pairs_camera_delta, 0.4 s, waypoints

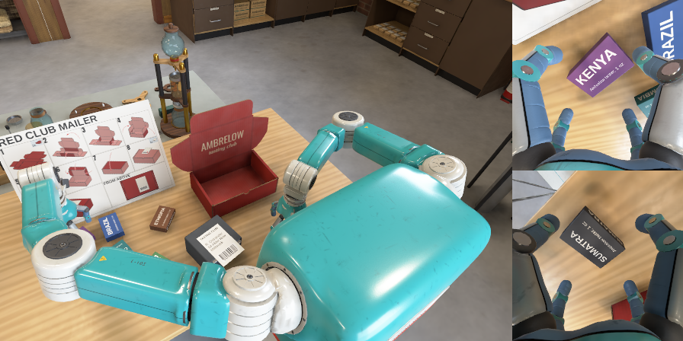R 92 165 962, -9 70 71, -64 -58 50, 102, tips 0 -57 123, 57 0 123, 0 58 123, -58 0 123. L -513 170 897, -8 70 71, 57 -55 61, 95, tips 0 54 123, 54 0 123, 0 -54 123, -55 0 123. Base. Camera 861, 8 -70 -71

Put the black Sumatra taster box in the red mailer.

R: position x=+1 y=+31 z=+33 rotation rx=+0.3 ry=-0.6 rz=-0.2 grip=-9 thumb thumb_x=+0 thumb_y=+5 thumb_z=+1 index index_x=-5 index_y=+0 index_z=+1 middle middle_x=+0 middle_y=-6 middle_z=+1 ring ring_x=+6 ring_y=+0 ring_z=+1 | L: position x=-2 y=+29 z=+28 grip=-2 thumb thumb_x=+0 thumb_y=-1 thumb_z=+0 index index_x=-1 index_y=+0 index_z=+0 middle middle_x=+0 middle_y=+1 middle_z=+0 ring ring_x=+1 ring_y=+0 ring_z=+0
